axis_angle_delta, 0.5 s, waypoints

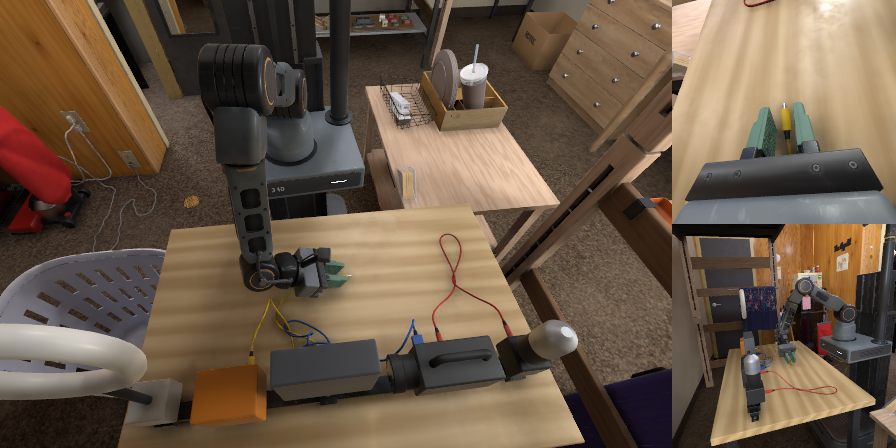R 460 67 24, -3 86 -51, 100 3 -1, 24. Base. Camera 785 2 667, -59 11 -80, 18 98 0

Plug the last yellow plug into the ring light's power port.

position: 0.0 0.0 0.2; rotation: -0.62 0.45 -0.64 0.1; gripper: 0.0
base: 0.0 0.0 0.0
